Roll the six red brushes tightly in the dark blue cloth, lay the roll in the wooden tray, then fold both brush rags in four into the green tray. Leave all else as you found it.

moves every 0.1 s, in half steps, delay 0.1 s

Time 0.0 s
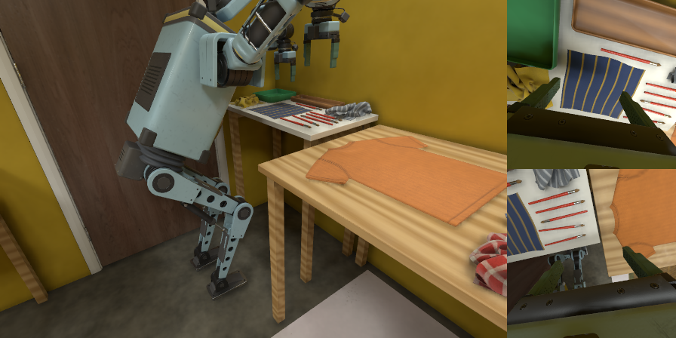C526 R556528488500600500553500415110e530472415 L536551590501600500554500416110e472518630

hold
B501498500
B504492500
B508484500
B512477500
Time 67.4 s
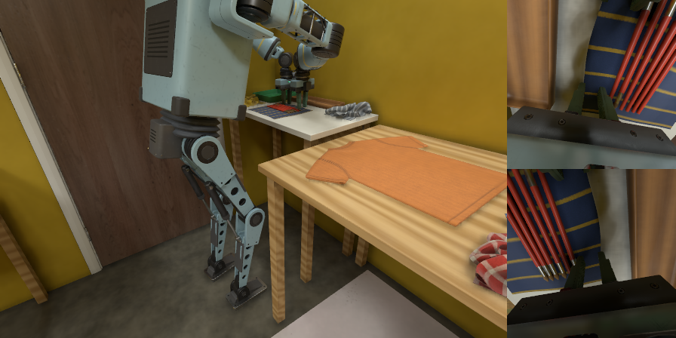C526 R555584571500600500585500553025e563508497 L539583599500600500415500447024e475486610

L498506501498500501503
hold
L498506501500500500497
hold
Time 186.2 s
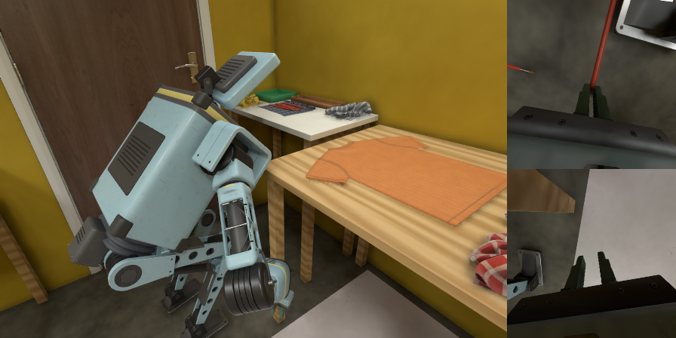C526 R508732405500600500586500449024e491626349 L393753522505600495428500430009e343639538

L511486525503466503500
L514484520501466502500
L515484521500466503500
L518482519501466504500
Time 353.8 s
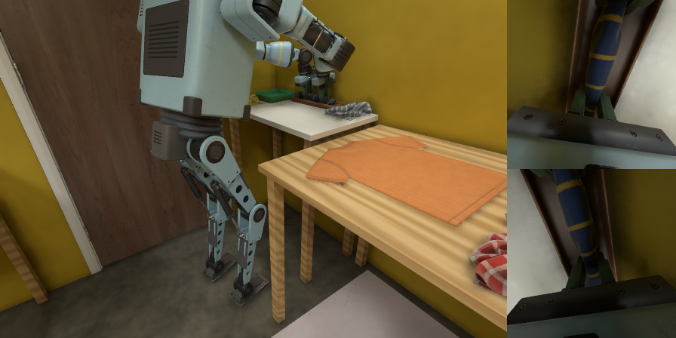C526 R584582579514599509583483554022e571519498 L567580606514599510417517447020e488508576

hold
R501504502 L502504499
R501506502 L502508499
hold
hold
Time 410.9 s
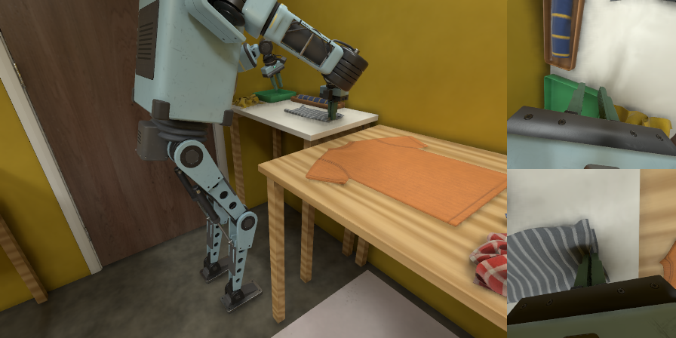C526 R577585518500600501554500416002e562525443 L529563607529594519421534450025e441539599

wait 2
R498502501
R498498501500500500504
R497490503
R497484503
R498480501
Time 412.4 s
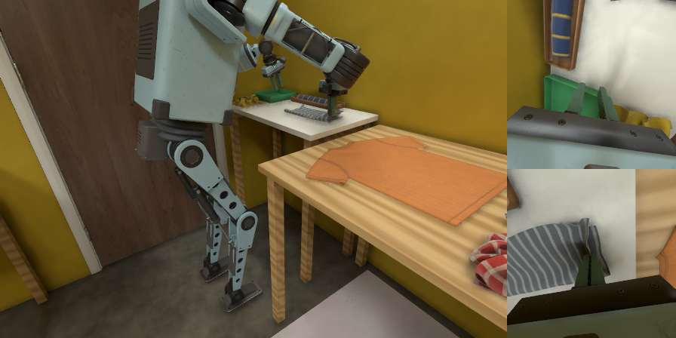C526 R577580519500600501554500416002e563524443 L529563607529594519421534450025e441539599

R500516497
R500518497
R502516496
R500512497
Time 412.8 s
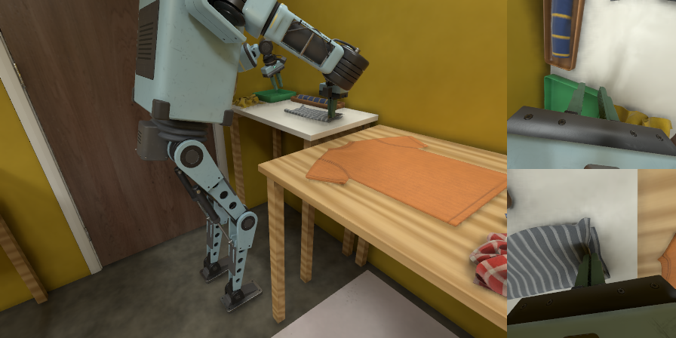C526 R577583519500600501554500416002e563525443 L529563607529594519421534450025e441539599

R500508497
hold
hold
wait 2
R502500499500500500510
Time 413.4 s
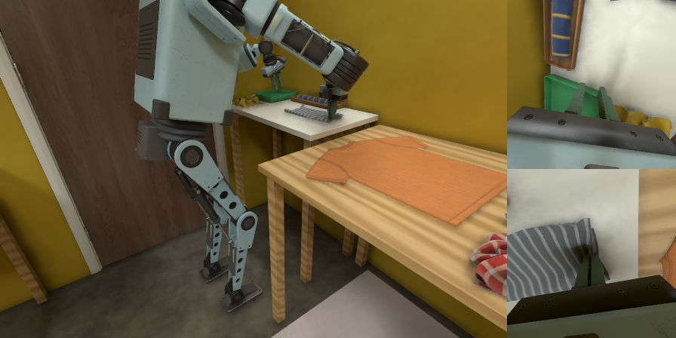C526 R577584518500600501554500416002e562525443 L529563607529594519421534450025e441539599

R502498499500500500512
R503498497
R503498495500500500506
R503496495
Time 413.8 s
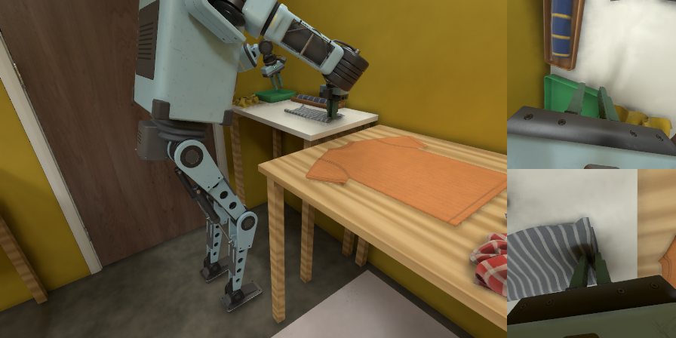C526 R577584518500600501554500416014e562525442 L529563607529594519421534450025e441539599

R502492496500500500504
R503486497
R502484499
R497488503
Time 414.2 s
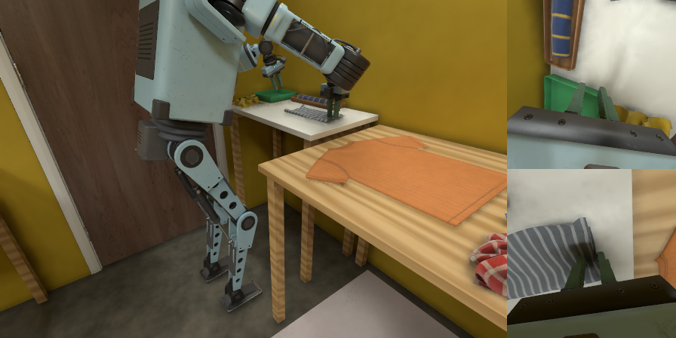C526 R578582517500600501554500416024e563525441 L529563607529594519421534450025e441539599

R494496508
R490500513e502494512
R490502513498500501503
R492502509
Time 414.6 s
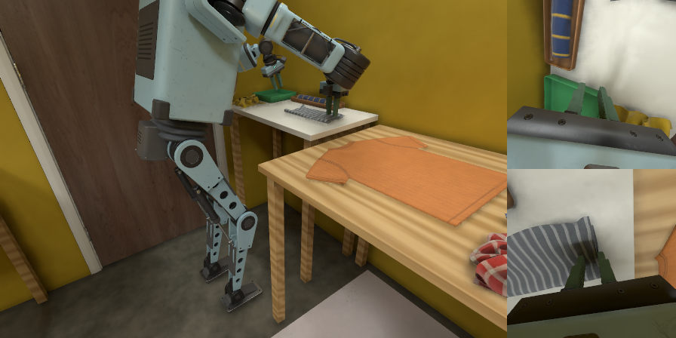C526 R576581519500600500554500416024e563523443 L529563607529594519421534450025e441539599

R494504508
hold
hold
hold
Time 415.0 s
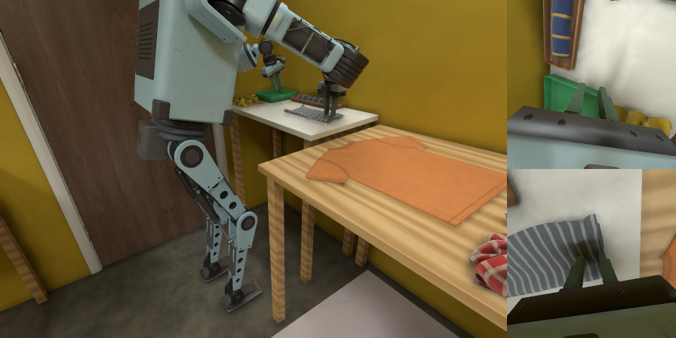C526 R575581520500600500554500416027e563524445 L529563607529594519421534450025e441539599

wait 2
R500502500
R500506500
R500510500
R498512501
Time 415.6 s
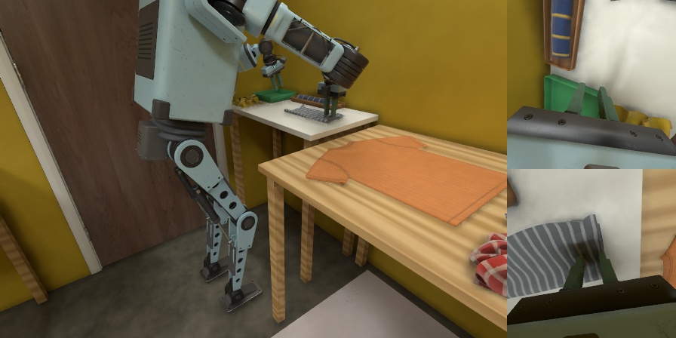C526 R575582520500600500554500416027e563524445 L529563607529594519421534450025e441539599

R498512501
R500512500
R500510500
R500508500
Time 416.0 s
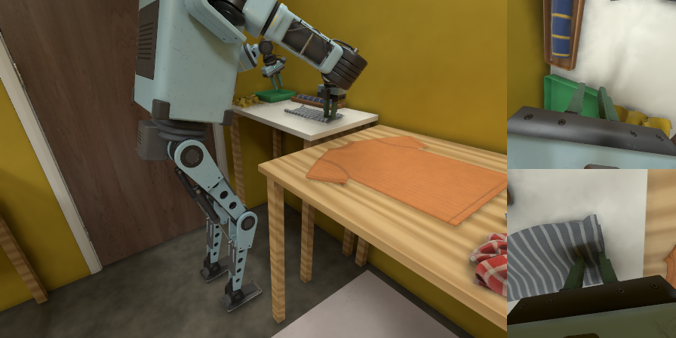C526 R575585520500600500554500416027e562525445 L529563607529594519421534450025e441539599

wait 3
R498506501
hold
hold
R500506500500500500495
hold
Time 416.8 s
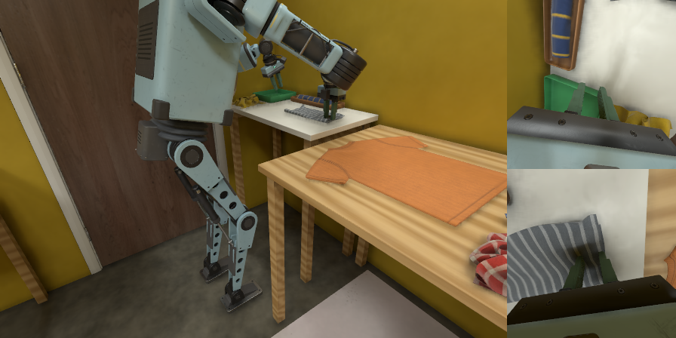C526 R575585520500600500554500416027e562525445 L529563606529594519421534450025e441539599

R498506501
hold
R498506501501500502496
hold
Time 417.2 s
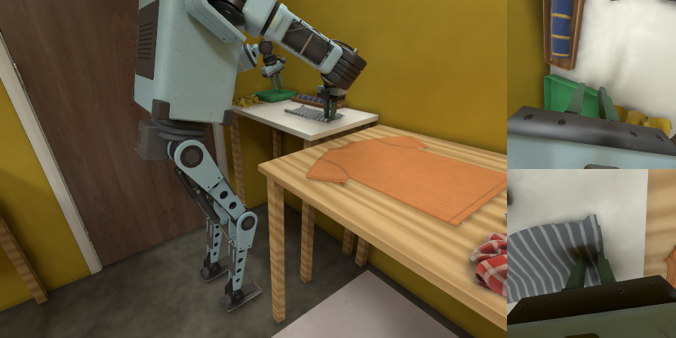C526 R575585520500600500554499416023e562525445 L529563606529594519421534450025e441539599

R498506501
R497506503500500500497
R497506503500500500497
hold
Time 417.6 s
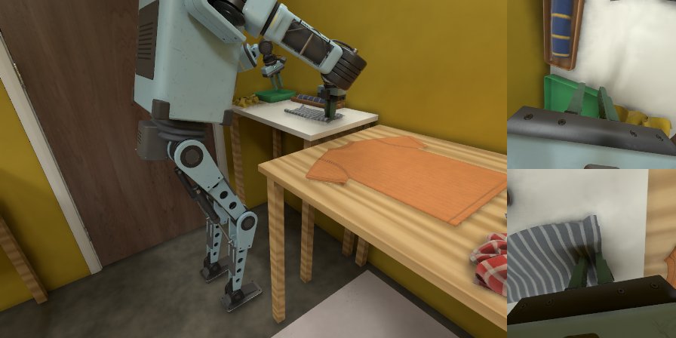C526 R575585520500600500553500416016e562525445 L529563606529594519421534450025e441539599

R498506501501500502495
R497506503
hold
hold
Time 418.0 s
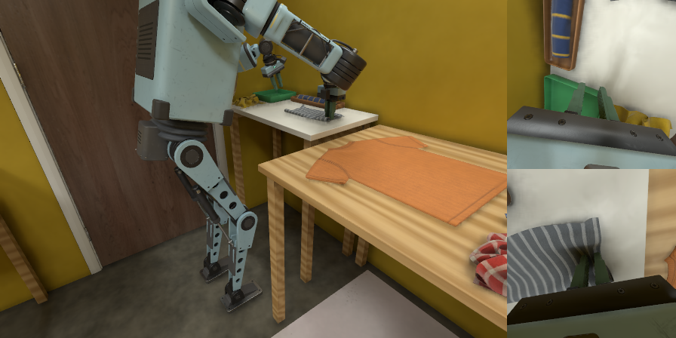C526 R575585521500600500553500415012e562525445 L529563606529594519421534450025e441539599

R497506500500500500496
R497506503
R495506504500498500497
R495506504
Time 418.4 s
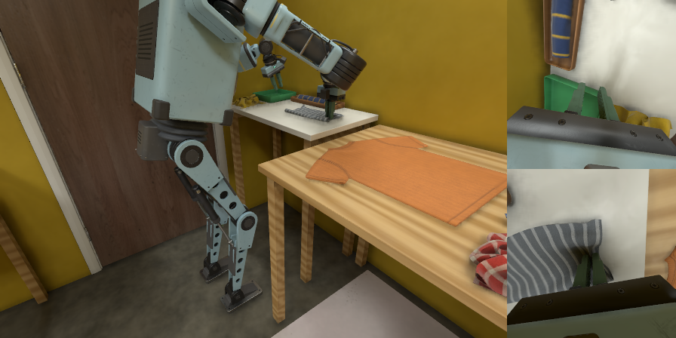C526 R575585521501600500553499415006e562525446 L529563606529594519421534450025e441539599

R497506503501500502500
hold
hold
hold
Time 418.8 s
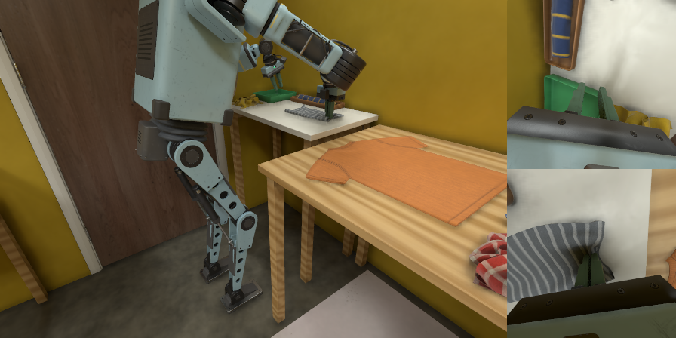C526 R575585521500600500554500416002e562525446 L529563606529594519421534450025e441539599

R497502500
R496496501
R497490503
R500482503
R498480501
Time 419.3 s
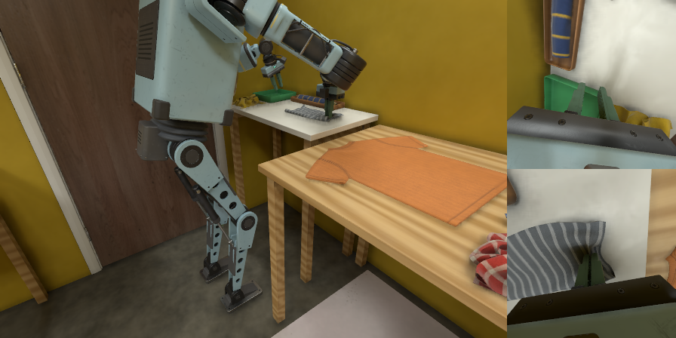C526 R574583522500600500554500416002e562525446 L529563607529594519421534450025e441539599

R498482501
R498486501
R500488500
R500494500
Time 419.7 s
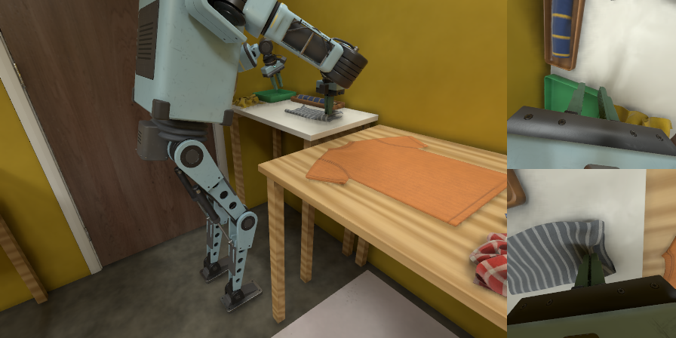C526 R574580522500600500554500416002e563524446 L529563607529594519421534450025e441539599

hold
hold
hold
R500504500
R500508500
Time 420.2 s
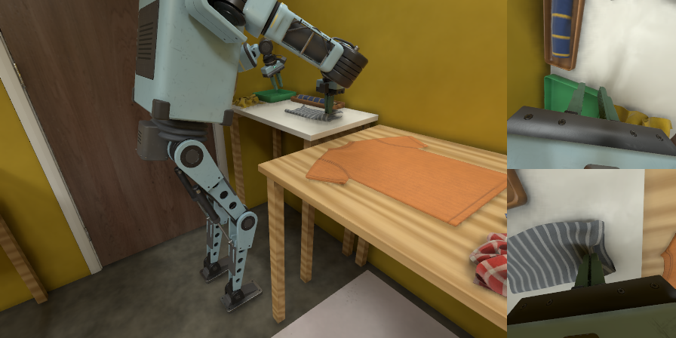C526 R574579522500600500554500416002e563524446 L529563607529594519421534450025e441539599

R498512501
R498514501
R500516500
R501514502
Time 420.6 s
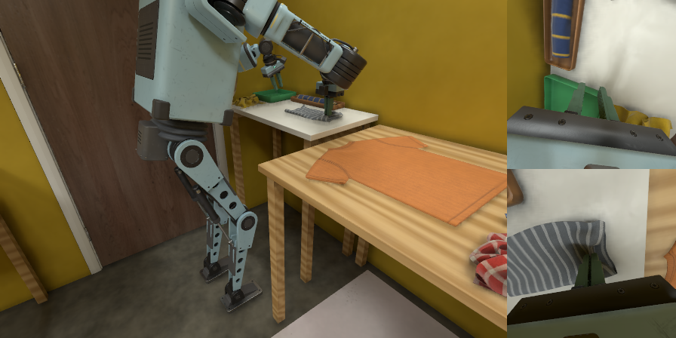C526 R574582522500600500554500416002e562525446 L529563607529594519421534450025e441539599

R501512502
R500508500
hold
R500502500
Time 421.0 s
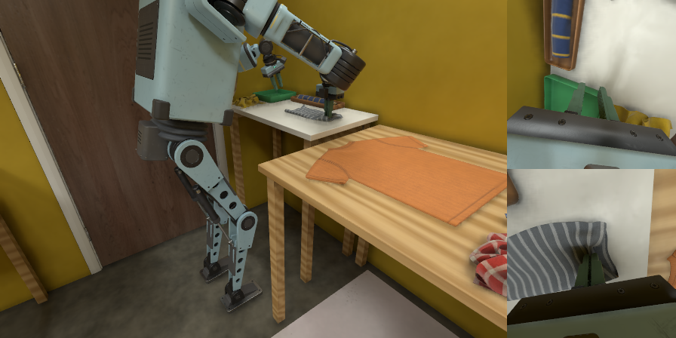C526 R574584522500600500554500416002e562525446 L529563607529594519421534450025e441539599

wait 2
R500500497500500500510
hold
R502500496
R503498495500500500509
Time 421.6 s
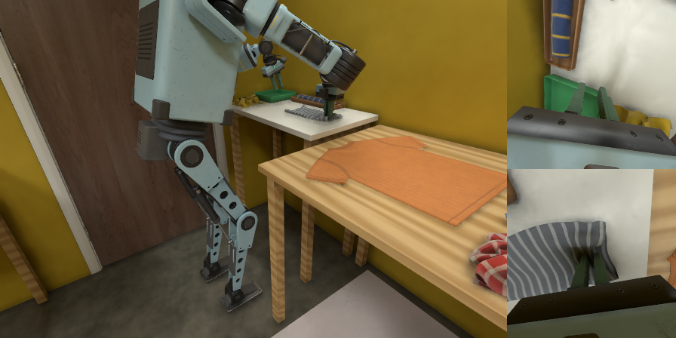C526 R574584522500600500554500416012e562526446 L529563607529594519421534450025e441539599

R505498493
R505498493500500500508
R505498493
R505496491500500500508
